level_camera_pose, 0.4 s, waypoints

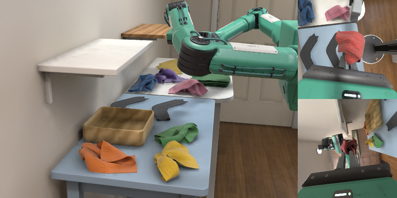R 208 254 1544, -50 -4 -86, -1 100 -5, 13. L 151 284 1444, 21 91 36, 87 0 -49, 9. Base. Camera 1328, 0 31 95, 100 -1 0
R552563636450496414499600495013 L538571611521591536587500451009 B500500500

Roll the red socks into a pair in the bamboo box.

L538573609519590538591498459007
